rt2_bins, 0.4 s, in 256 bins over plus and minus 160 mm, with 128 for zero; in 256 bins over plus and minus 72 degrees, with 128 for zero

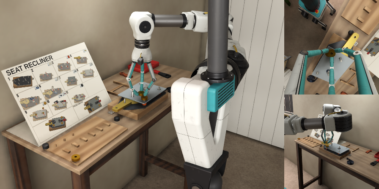R 426 -235 97, 0 1 -100, 100 3 0, 22, tips 0 -18 198, 15 9 198, -15 10 199. Base. Camera -307 791 708, 52 -73 -44, -81 -58 1

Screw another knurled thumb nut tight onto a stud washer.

0 131 55 140 128 127 142 244 128 128 128 128 128 128 127 128 129 128 128 128
